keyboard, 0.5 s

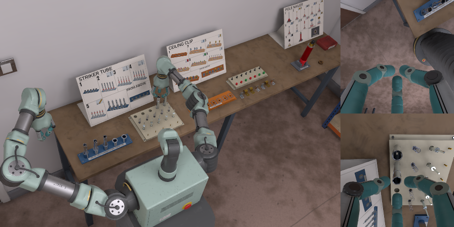R 116 1544 1373, 0 100 -1, 3 -1 -100, 27, tips 0 -22 147, 19 11 146, -18 10 146. L -389 1298 873, 0 100 0, 85 0 52, 9, tips 0 13 147, 11 -6 146, -11 -6 147. Base. Camera 1687, 9 78 62, 99 -11 0

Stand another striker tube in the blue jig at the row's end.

R> f34 x1
